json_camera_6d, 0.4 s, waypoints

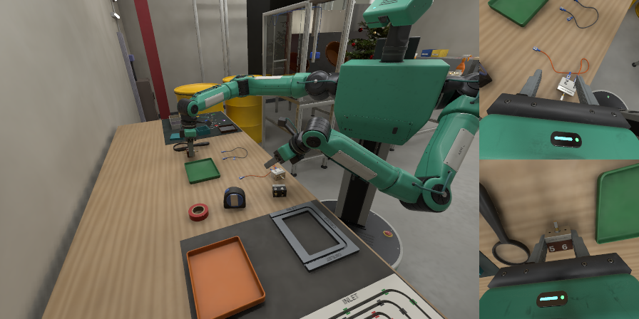R -232 -39 1019, -5 89 45, 30 44 -84, 45. L 127 6 787, -45 40 80, 72 -36 59, 66. Camera 479, -4 -87 -48
{"right": {"position": [-0.232, -0.039, 1.019], "rotation": [0.951, -0.096, 0.293, 0.304, 0.443, -0.843], "gripper": 0.045}, "left": {"position": [0.127, 0.006, 0.787], "rotation": [-0.524, -0.843, 0.124, 0.720, -0.360, 0.592], "gripper": 0.066}}

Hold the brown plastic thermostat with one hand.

{"right": {"position": [-0.134, -0.068, 0.957], "rotation": [0.997, 0.077, -0.032, -0.065, 0.472, -0.879], "gripper": 0.031}, "left": {"position": [0.128, 0.006, 0.787], "rotation": [-0.523, -0.843, 0.124, 0.721, -0.360, 0.593], "gripper": 0.066}}
